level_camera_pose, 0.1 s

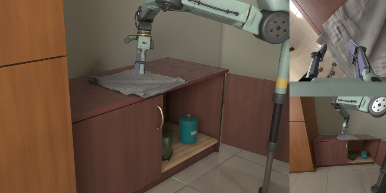R -17 378 1481, -9 97 -25, -12 23 96, 64. Camera 983, 0 32 95, 100 0 0
R496594620491597475488523596064

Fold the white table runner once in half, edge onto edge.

R488593616496599485477514596064
